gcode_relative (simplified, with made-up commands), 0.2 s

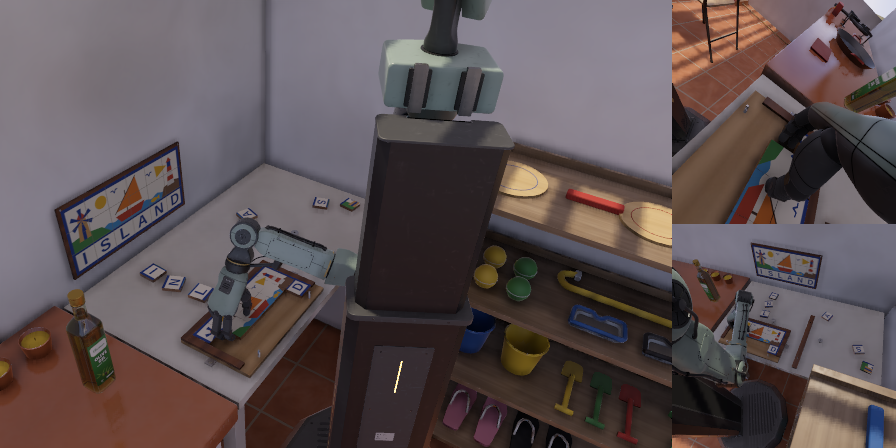R 77 394 43, 18 -10 -98, -85 47 -21, 64, tips 20 14 149, 31 97 150, 8 98 150, -14 49 77. Base. Camera -954 224 1145, 81 -6 -59, -1 -100 8

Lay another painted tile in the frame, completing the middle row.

G91 G1 X1.5 Y-1.1 Z11.7 A0.4 B0.9 C-0.4 S66.7
M100 (index) 0.0 1.5 0.0
M100 (ring) 0.0 0.7 1.2
